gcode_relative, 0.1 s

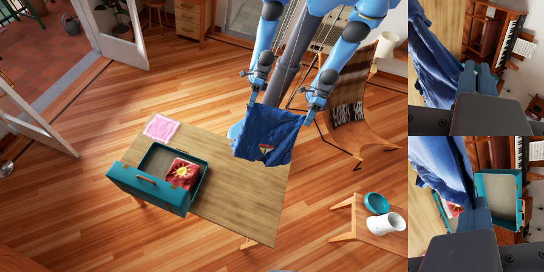R 581 -139 520, 74 4 -67, 67 0 74, 3. L 581 132 520, 75 -4 -67, 67 -1 75, 8. Base. Camera 1307 -118 1310, -50 -17 -85, -39 92 4

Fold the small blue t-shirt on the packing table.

T1 G91 G1 X0.0 Y0.0 Z0.0 A0.0 B0.0 C0.0 S5.8
T2 G91 G1 X0.0 Y0.0 Z0.0 A0.0 B0.0 C0.0 S6.0
